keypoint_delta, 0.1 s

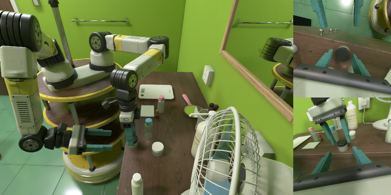R -153 518 444, 93 29 22, 23 0 -97, 68. L -60 522 466, 7 99 -12, 6 11 99, 60. Camera 573, 0 56 83, 100 -1 0

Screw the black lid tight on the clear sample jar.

R500500500 L503501495465500505526504513
